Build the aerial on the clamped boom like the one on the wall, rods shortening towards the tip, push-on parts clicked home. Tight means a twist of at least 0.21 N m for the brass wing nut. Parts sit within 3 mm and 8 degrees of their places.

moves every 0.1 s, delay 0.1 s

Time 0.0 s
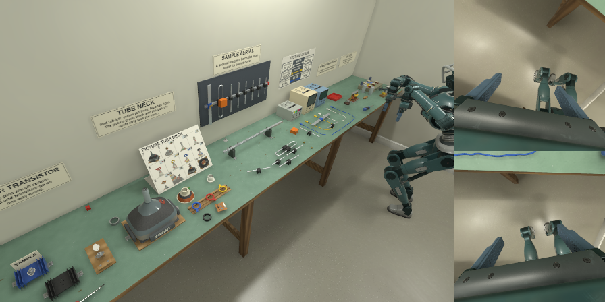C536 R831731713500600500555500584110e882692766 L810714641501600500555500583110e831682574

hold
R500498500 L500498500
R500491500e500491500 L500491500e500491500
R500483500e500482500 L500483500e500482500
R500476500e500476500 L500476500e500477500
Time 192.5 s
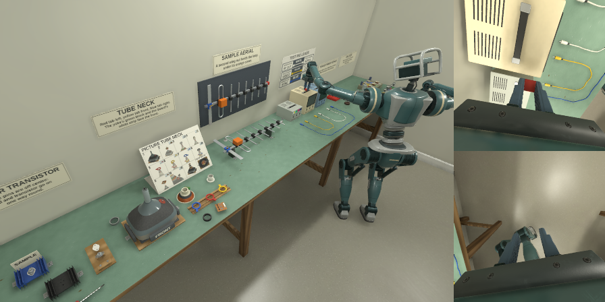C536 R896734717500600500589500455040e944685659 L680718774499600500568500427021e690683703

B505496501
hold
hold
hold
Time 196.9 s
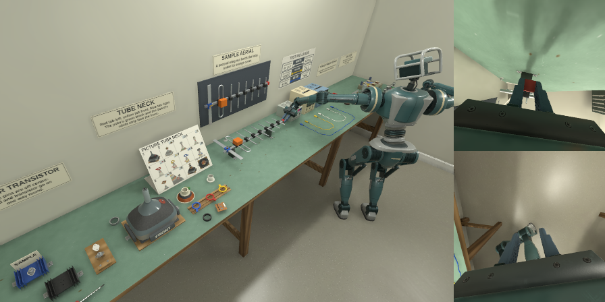C536 R897734719500600500590500455040e945685660 L620759704439558446567500426021e678691673

L496499496
L496499496
L495499496
L496499496
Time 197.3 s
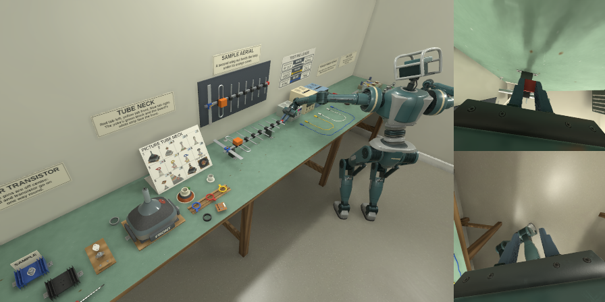C536 R897734719500600500590500455040e945685660 L618759702439558446567500426021e678690672

L494499494
L492499493
L491499492
L489499490
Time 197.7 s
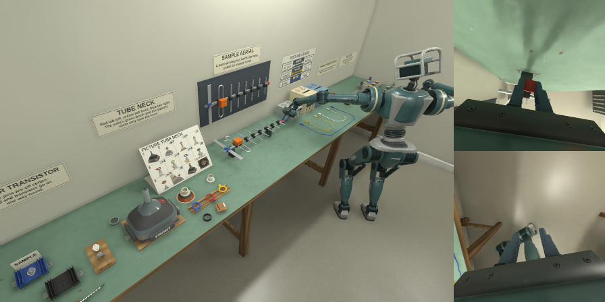C536 R897734719500600500589500455040e945685660 L618759702440559446567500426021e678690672

L488499489
L486499487
L484499486
L483498485
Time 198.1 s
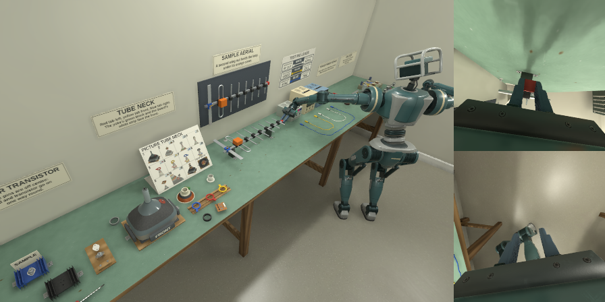C536 R898734719500600500589500455040e945685660 L618760701440559446567500425021e678690672

L499501499500500500500
L499500499499499501500
hold
hold
